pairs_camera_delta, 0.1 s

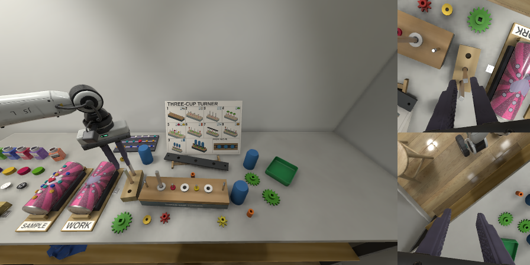R 378 161 189, 0 79 62, -68 -45 58, 45. L -291 117 503, 1 79 61, -88 29 -37, 24. Base. Head 10 38. Camera 572, 0 -79 -61

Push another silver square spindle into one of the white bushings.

R: position x=+0 y=+0 z=+0 | L: position x=-3 y=+3 z=+3 rotation rx=+0.5 ry=-1.3 rz=-0.5 | base forward=+0 left=+0 turn_left=+0.0 | head pan=-0.2 tilt=+0.0
